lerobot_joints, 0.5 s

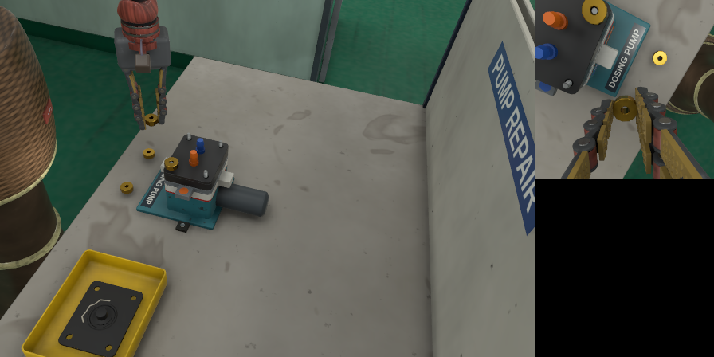R joints 16 6 42 108 0 23 -113, 438 -116 177, 0 0 -100, -99 -12 0, 24. Torso joints 365. Camera 524 -852 737, 16 69 -71, 99 -13 10
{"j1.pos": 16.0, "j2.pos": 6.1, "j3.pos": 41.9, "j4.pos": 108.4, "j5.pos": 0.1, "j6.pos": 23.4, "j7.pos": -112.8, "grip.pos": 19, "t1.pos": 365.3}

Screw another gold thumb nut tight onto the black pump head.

{"j1.pos": 15.9, "j2.pos": 17.5, "j3.pos": 35.6, "j4.pos": 92.6, "j5.pos": 0.3, "j6.pos": 34.3, "j7.pos": -129.9, "grip.pos": 11, "t1.pos": 365.2}
